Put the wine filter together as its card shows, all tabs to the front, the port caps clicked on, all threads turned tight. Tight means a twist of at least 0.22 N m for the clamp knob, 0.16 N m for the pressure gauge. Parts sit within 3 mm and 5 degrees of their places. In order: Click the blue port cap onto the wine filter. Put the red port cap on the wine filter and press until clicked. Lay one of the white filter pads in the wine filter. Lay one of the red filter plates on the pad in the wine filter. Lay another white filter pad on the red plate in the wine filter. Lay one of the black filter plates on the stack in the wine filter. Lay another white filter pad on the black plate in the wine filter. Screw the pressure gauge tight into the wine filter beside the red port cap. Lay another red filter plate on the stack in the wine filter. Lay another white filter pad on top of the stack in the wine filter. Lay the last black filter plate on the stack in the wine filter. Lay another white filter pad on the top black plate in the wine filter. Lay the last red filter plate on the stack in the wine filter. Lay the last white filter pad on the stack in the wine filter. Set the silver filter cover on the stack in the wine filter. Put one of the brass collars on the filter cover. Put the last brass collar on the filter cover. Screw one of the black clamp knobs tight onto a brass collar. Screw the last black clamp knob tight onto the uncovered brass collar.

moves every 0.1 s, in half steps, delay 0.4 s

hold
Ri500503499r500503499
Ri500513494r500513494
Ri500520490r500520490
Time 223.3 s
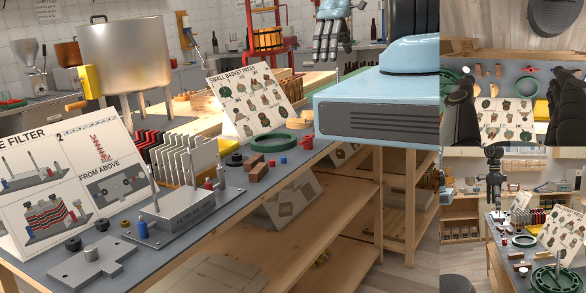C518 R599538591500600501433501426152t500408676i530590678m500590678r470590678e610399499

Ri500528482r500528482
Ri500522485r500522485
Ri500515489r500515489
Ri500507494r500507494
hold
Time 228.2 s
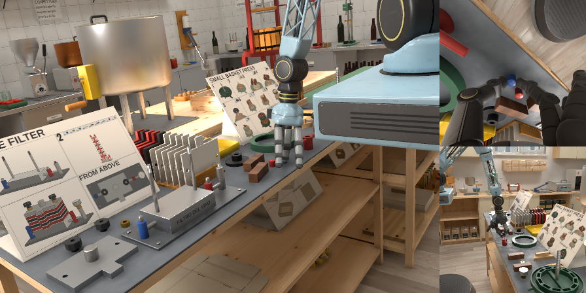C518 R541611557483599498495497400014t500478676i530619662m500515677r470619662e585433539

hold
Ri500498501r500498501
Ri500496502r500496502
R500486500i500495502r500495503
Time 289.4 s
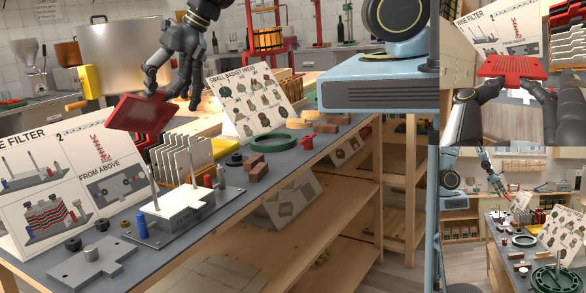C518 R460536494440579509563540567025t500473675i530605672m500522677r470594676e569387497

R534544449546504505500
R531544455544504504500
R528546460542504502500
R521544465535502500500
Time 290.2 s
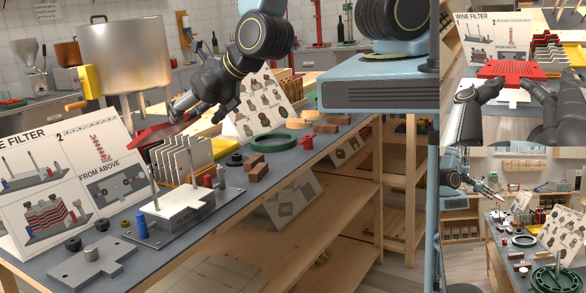C518 R474550473434554552565505576025t500473675i530605672m500522677r470594676e539401475

hold
hold
hold
R500514502500502502500
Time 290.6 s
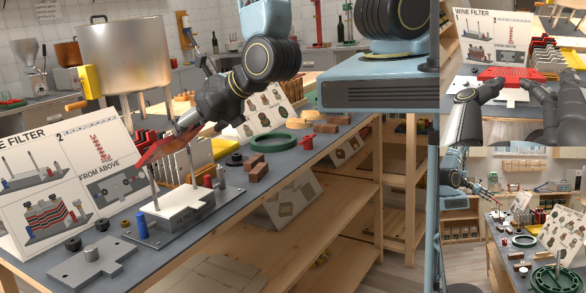C518 R475554471434550556565500576025t500473675i530605672m500522677r470594676e530409466

R500528502500504502500
R500538502
R500540500
R502538500
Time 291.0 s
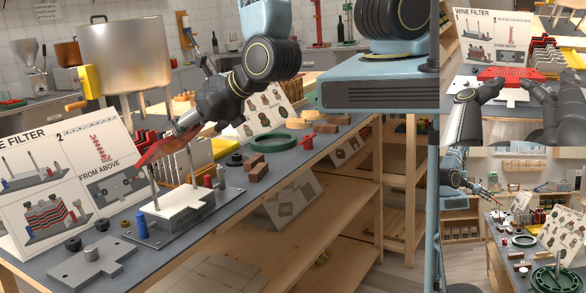C518 R475554471434550556565500576025t500473675i530606672m500522678r470594676e530409466

R500538500
R500532500
R502528500
R502526500
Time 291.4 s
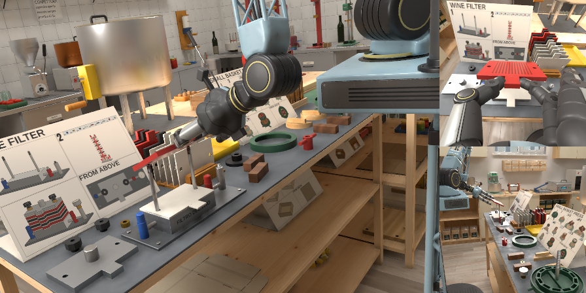C518 R475562471435550557566501575025t500473675i530606672m500522678r470594676e523415463

R502526500
R502528500
R500530502
R500530502
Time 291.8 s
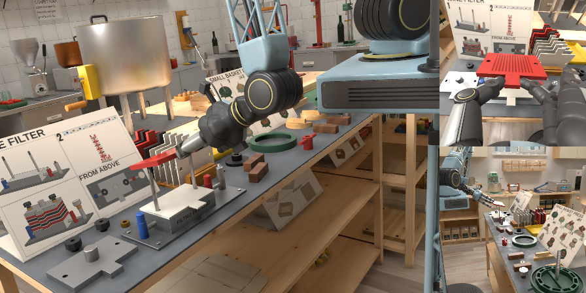C518 R475568471435550557566501575025t500474675i530606672m500523678r470594676e517422460

R498526502
R500516502
hold
hold
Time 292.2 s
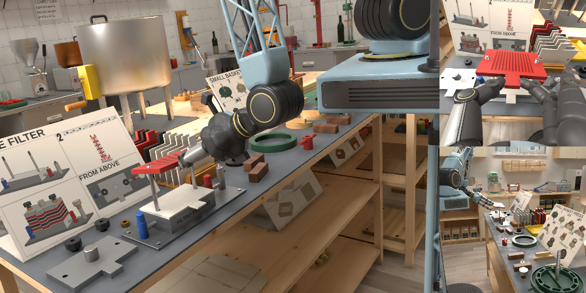C518 R475574471435550557566500575025t500474675i530606672m500522678r470594676e513427458

hold
R500520502
R500544502
R498568502
R500580500500500500500
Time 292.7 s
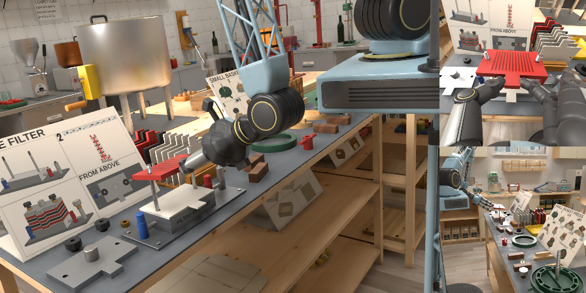C518 R475577471435550557566501575025t500474675i530606672m500522678r470594676e510430457

R500578500
R500570500
R500548500
R500532502
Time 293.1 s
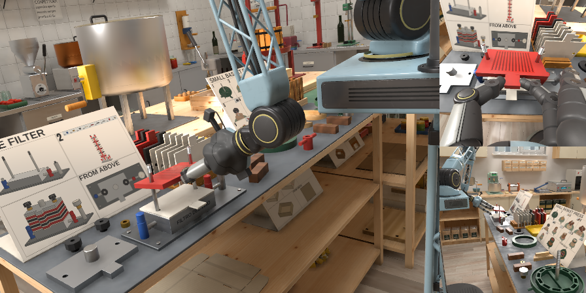C518 R475585471435550557566501575025t500474675i530606672m500523678r470594676e505438454

R500516500
hold
R500500500
hold
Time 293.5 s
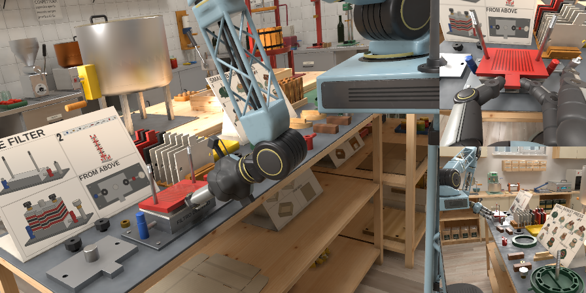C518 R475598471435549558566501575025t500474675i530606672m500522678r470594676e498453450

Rt500515495i500502499m500476491
Rt500505499i500501500m500491498
Rt500499500m500500501
R502500498m500501500
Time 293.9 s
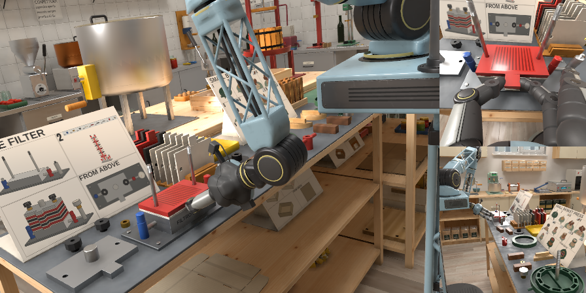C518 R475601471435549557566501575025t500474675i530606672m500522678r470594676e497455449

Rt500499499
Rm500500499
R504496499t500498499m500502499
R507478495t500493500i500507496m500508499r500510495
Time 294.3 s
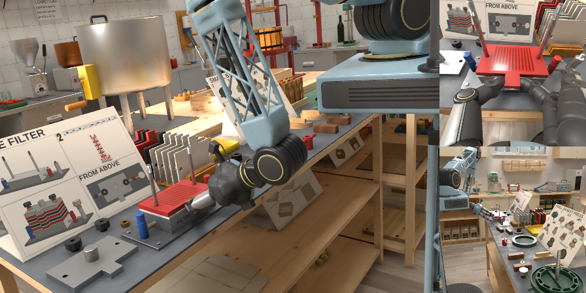C518 R475601471435549557566501575028t500473675i530606671m500524679r470594676e497455449

R509456494t500487501i500507495m500513500r500517491
R500430500497502504500t500487501i500513490m500513500r500517491
R490410512494502509500t500491501i500514489r500516489
R475390526493504515500t500497500i500511491m500504500r500514489
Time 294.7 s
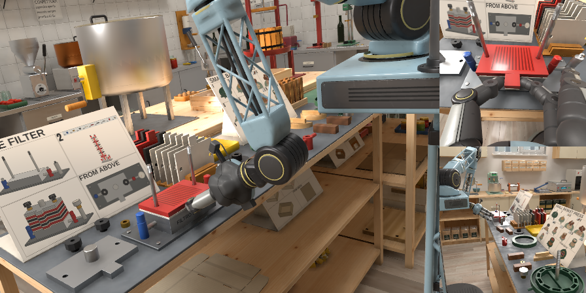C518 R476600470435550557566501575032t500470675i530605672m500526678r470594676e497455449

R467380536491504517500i500507494r500512491
R454386548487506516500r500507495
R443402565481508513500i500502498r500503497e573398579
R434434581475508505500e576410563
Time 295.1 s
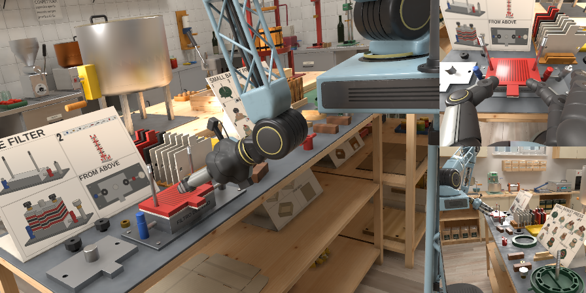C518 R475585471433549556567506574057t500458676i530619662m500539678r470614665e503442453

R432462591470508498500r500501499e567426564
R444480589467504494500r500503497e554442579
R464490585468500488500r500503497
R479492579468494486500r500505496
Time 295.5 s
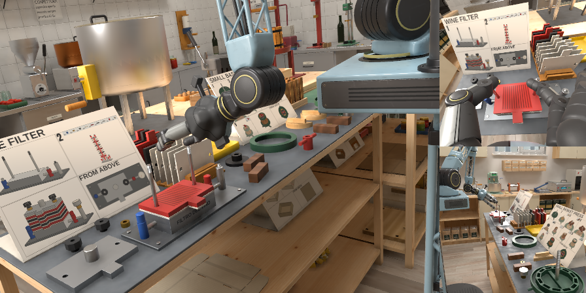C518 R465563482431548554569520570057t500459676i530624657m500539678r470623659e517420468

R486494575468492484500r500503497
R494496572467490480500
R505500570468488474500r500504496
R511500569471486472500r500503497e549478566
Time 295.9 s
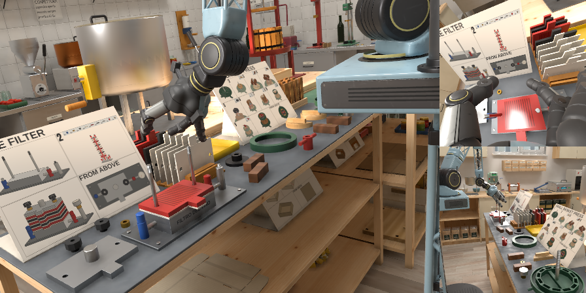C518 R455560500435563544572531562057t500459676i530624657m500539678r470620661e529407483

R514502568471486472500r500503497e536486560
R516504564472486466500r500503497
R525508562473484460500r500503497
R525508560475482461500r500503497e495512546
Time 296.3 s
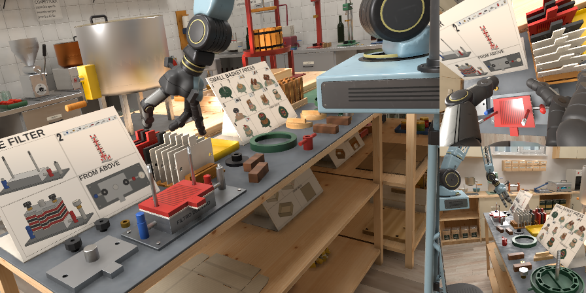C518 R454560512442577527573534560057t500459676i530624657m500539678r470620661e539400500

R526510558475480459500r500506494e482522552
R528514558478480455500e461532544
R526520554481478452500
R525524550481478448500
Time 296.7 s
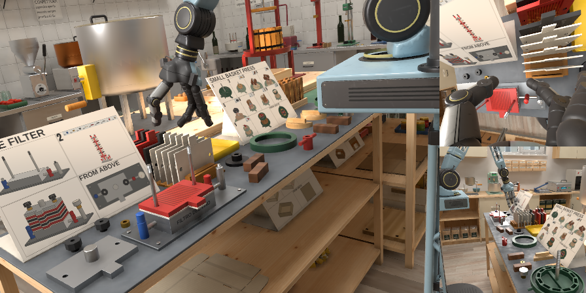C518 R459561526463593503574528561057t500459676i530624657m500539678r470618663e544398510

R523530549483478448500
R520538546485478448500
R510540532491484464500
R497538518495492481500
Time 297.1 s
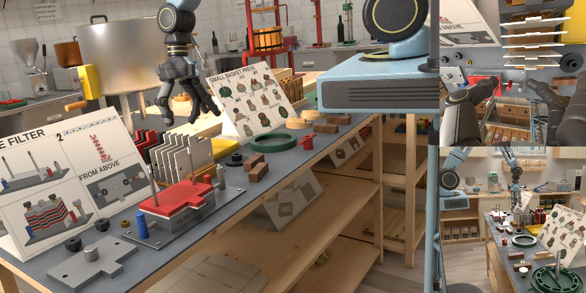C518 R466564537494599485571515568057t500459676i530624657m500539678r470619662e538404519

R495524505r500503497
hold
R498502498r500503497
Rr500503497
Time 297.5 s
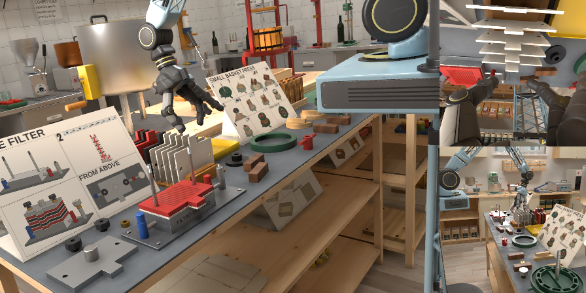C518 R470571546525594477565501576057t500459676i530624657m500539678r470619662e522418525

hold
Rr500505496
hold
hold
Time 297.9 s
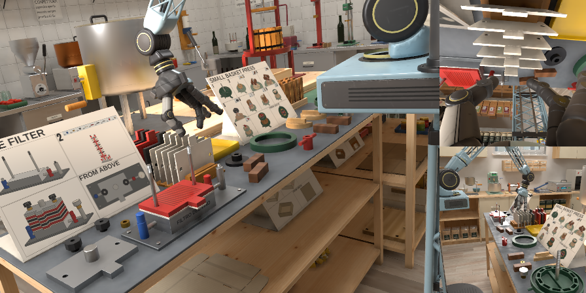C518 R470573546526594477565500576057t500459676i530624657m500539678r470617664e519421526

R498518498t500502500m500498500r500506494
R497536495t500506500m500494500
R497542495t500509500m500491500
R498534498t500511500m500489500
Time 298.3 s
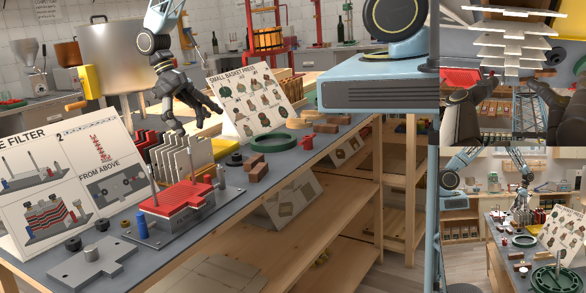C518 R470573546526594477565500576057t500459676i530624657m500539678r470620662e519421526

R502518500t500512500m500488500
Rt500511500m500489500
R500500500502500500500t500501500m500499500
R500500500t500506498i500497502m500491497r500504497
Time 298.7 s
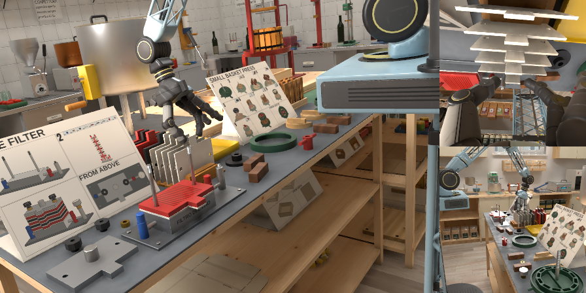C518 R469579545527594477564500576049t500463676i530624657m500535678r470620661e516424527

Rt500513495i500493506m500478491r500501500
Rt500521492i500492506m500467486r500496503
Ri500492506m500470486r500491507
Rt500521492i500492506m500470487r500491507
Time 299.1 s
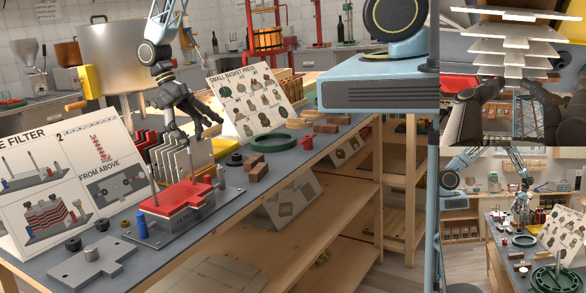C518 R469581545526594478564500576030t500472676i530624657m500526678r470619662e515426527

Ri500492505r500495503
Ri500492505m500470487r500498501
Ri500492505r500499501
Ri500493504r500495503
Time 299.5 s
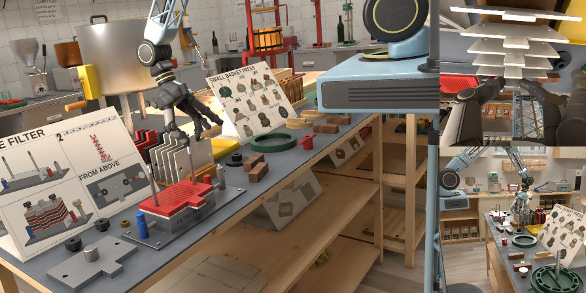C518 R469581545526594478564500576026t500474675i530615664m500522677r470612667e515426527

Ri500493504
Ri500493504r500497502
Ri500494503r500497502
Ri500494503
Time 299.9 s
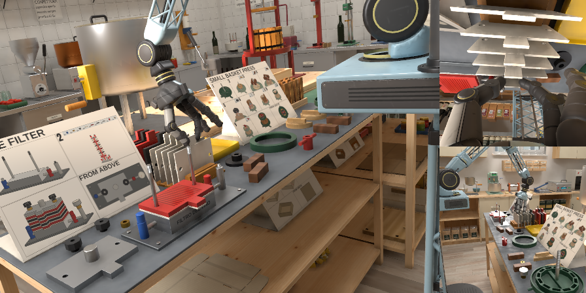C518 R469581545526594478564500576025t500474675i530606670m500522677r470609669e515425527

R500496500r500499500
R500480500
R500458500i500498501r500500499
R502430500r500497501
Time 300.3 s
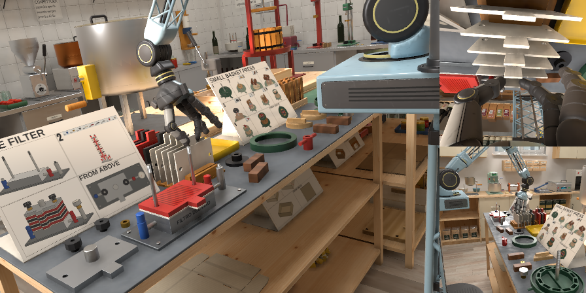C518 R469581545526594478564500576025t500474675i530598674m500522677r470604673e515425527

R502408500r500495502
R500388500r500494503
R498378498500500502500r500494503
R491378492502506513500
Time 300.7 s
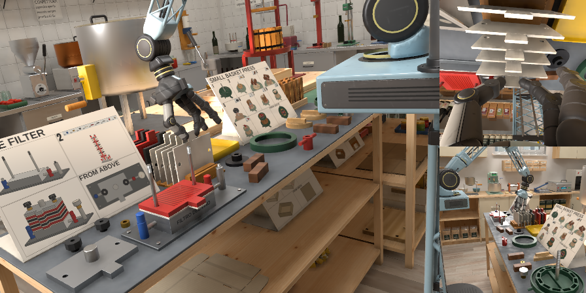C518 R469576545526594478565500576025t500474675i530595676m500522677r470603673e517423526

R485388483503514527500
R475422473506522542500
R468458467510528553500
R462484462512530557500
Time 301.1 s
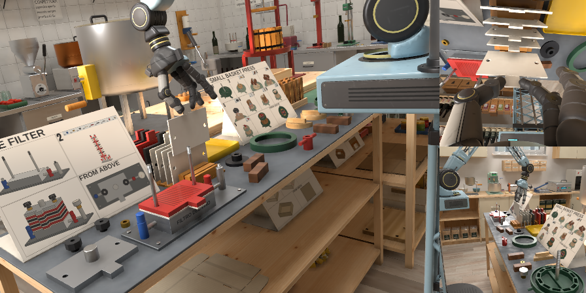C518 R469553545524595479565501576025t500474675i530595676m500522677r470596676e527412521

R459488460512528555500
R458490455512526553500
R456492453513522547500
R454494451515520539500
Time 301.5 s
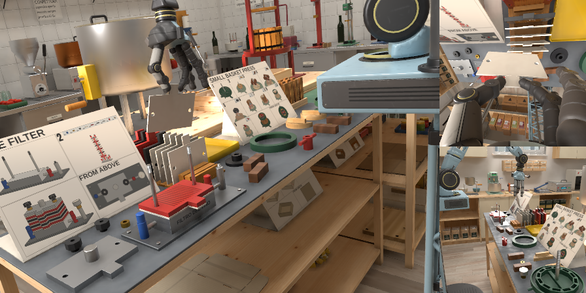C518 R462539540491598483574518565025t500474675i530595676m500522677r470595676e546398514

R451494448516518536500
R448494439518518536500
R452496430522520535500
R454496420524520535500
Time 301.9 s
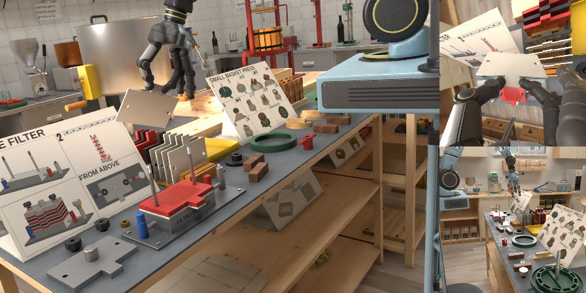C518 R453536531456590496574538555025t500474675i530595676m500522677r470595676e559392509

R463498414525518531500
R483502417526516525500
R501502421525514519500
R513504419527514517500
